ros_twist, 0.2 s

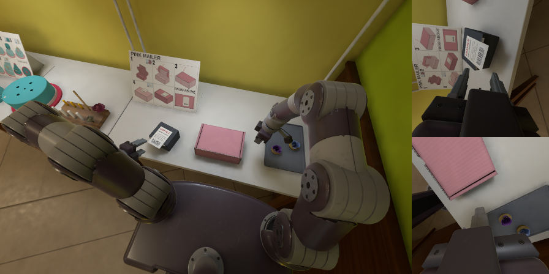R 449 -118 151, 1 12 -99, 96 -29 -2, 0. L 295 413 116, 77 -16 -62, -61 12 -79, 50. Base. Camera 6 20 858, 49 13 -86, 26 -97 0

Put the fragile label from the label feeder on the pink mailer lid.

right_twist: {linear: {x: 0.000, y: 0.000, z: 0.000}, angular: {x: 0.00, y: 0.00, z: 0.00}}
right_gripper: {position: 0.000}
left_twist: {linear: {x: -0.032, y: -0.061, z: 0.033}, angular: {x: -0.14, y: -0.55, z: -0.22}}
left_gripper: {position: 0.050}
cmd_vel: {linear: {x: 0.000, y: 0.000}, angular: {z: 0.00}}
